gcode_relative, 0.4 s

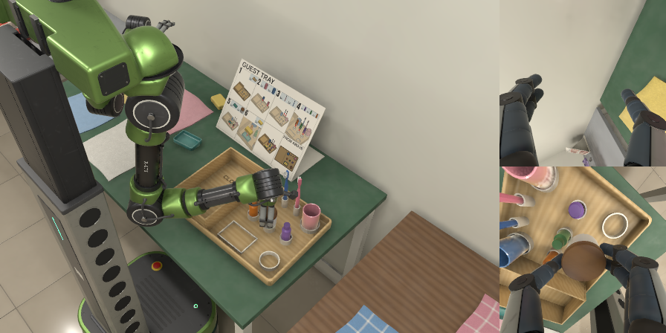R 320 -357 143, 0 1 -100, -77 -63 -1, 46, tips 0 -32 145, 12 32 147, -12 31 147. L 628 537 236, 85 33 -40, -42 -3 -91, 118, tips 0 68 146, 12 -67 147, -12 -67 147. Base. Camera -362 -972 1312, 49 49 -72, 72 -70 0

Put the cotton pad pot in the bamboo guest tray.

T1 G91 G1 X-36.1 Y-42.3 Z-24.3 A0.0 B-0.1 C-5.6 S31.2
T2 G91 G1 X0.0 Y0.0 Z0.0 A0.0 B0.0 C0.0 S118.0
